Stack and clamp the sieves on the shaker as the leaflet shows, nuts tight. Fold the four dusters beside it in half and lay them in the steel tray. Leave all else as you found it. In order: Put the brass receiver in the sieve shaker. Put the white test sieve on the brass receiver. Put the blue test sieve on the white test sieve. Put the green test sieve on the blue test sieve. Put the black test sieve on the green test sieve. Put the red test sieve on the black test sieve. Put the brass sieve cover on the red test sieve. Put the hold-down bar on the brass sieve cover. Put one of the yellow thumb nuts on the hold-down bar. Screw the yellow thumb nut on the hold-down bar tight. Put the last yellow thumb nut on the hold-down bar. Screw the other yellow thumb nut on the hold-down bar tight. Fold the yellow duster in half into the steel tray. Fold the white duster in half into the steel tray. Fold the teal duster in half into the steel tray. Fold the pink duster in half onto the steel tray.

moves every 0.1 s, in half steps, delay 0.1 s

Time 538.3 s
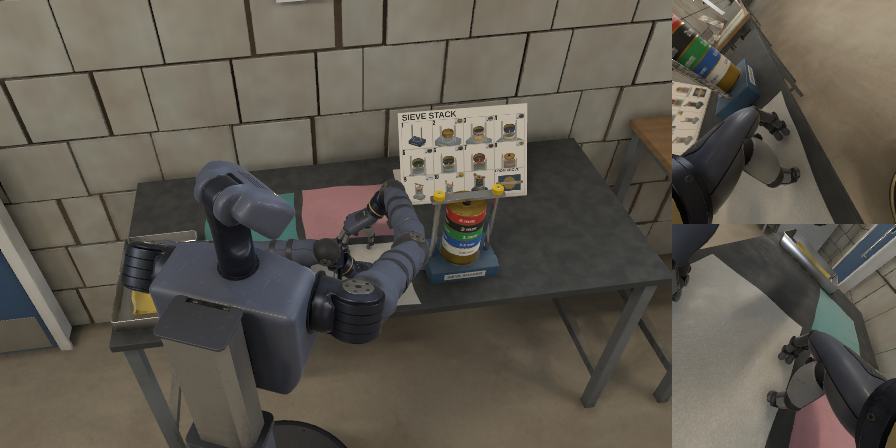C544 R505826566498600500401498486051t515510624i523575625m506576626r490540566l479539560e536761498 L511826516502600500401502486050t514490624i524424625m506425625r490460566l478461560e407785521

Ri500495500m500494500 Li500504500m500505500
Ri500495500m500494499 Li500504500m500505500
Ri500495500m500494499 Li500504500m500505500
Ri500495500m500494499 Li500504500m500505500
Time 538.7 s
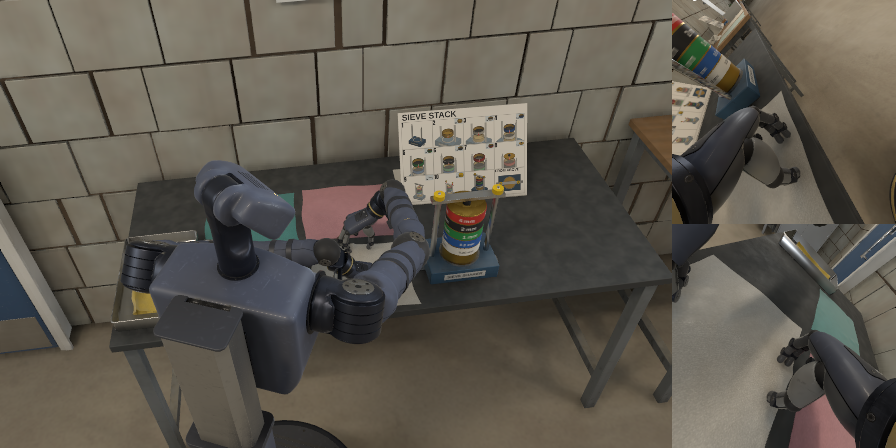C544 R504826566498600500401498486045t515509624i523568625m506570625r490540566l479539560e536761498 L511826516502600500401502486045t514490624i524429625m506432625r490460566l478461560e407786521

Ri500495500m500495500 Li500504500m500505500
Ri500495500m500496500 Li500505500m500505500
Ri500495500m500496500 Li500505500m500505500
Ri500495500m500495500 Li500505500m500505500
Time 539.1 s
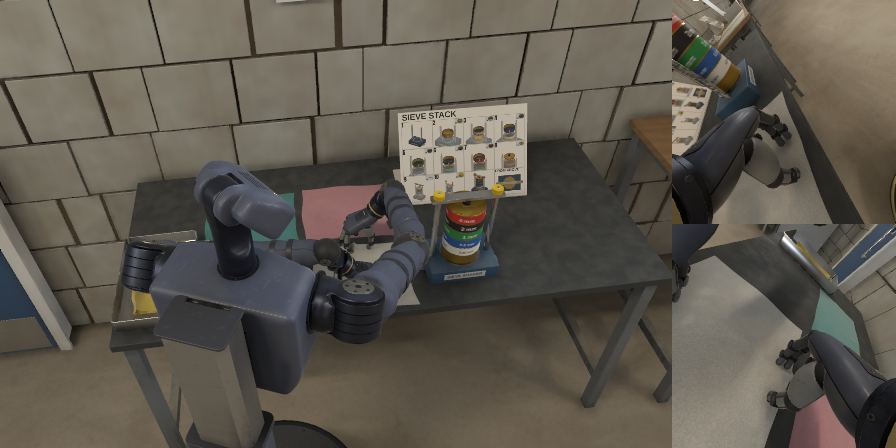C544 R504826566498600500401498486039t515509624i524563625m506565625r490540566l479539560e536761498 L512826516502600500401502486040t514491624i524433626m506438625r490460566l478461560e407786521

Ri500495500m500495500 Li500506500m500505500
Ri500494500m500495500 Li500507499m500505500
Ri500494500m500495500 Li500508499m500505500
Ri500493499m500494500 Li500508499m500505500
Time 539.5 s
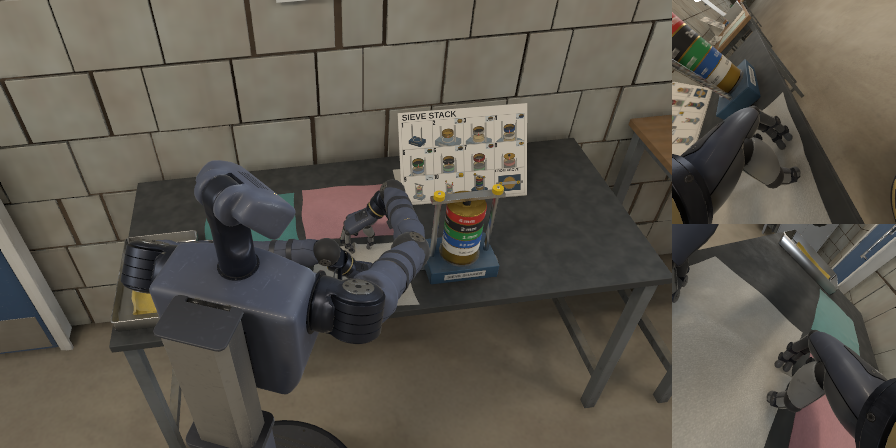C544 R504826566498600500401498486035t515509624i524558626m507560626r490540566l479539560e536761498 L512826516503600500401503486034t514490624i524437626m506444625r490460566l478461560e407786521

Ri500492499m500494500 Lm500505500
Ri500493499m500498499 Li499505500m500505500
Ri500495499 Li499506500m500505500
Rt500510500i499498499m499495498 Li499506500m500505500
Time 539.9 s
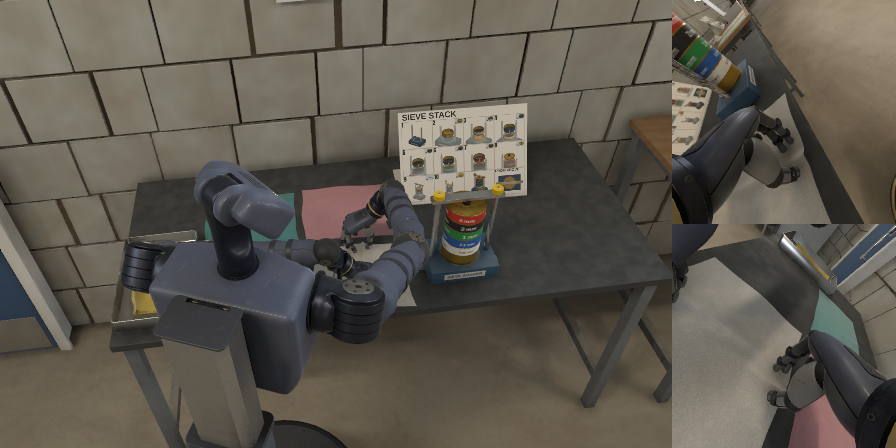C544 R504826566498600500401498486028t515511624i524550626m507557626r490540566l479539560e536761498 L512826516503600500401503486028t514489624i524442626m506450626r490460566l478461560e407786521

Rt501518498i498495498m499491497r500500497l500500498 Li500508499
Rt502526496i497493497m499488496 Lt501493500i500505498m500501499
Rt502527494i497490496m499489495r500500497l501500497 Lt501483499i498508497m499504497r500500499l501500499
Rt501520495i497491496m499491497r500500497l501500497 Lt502474497i497510496m499508495r500500497l501500497
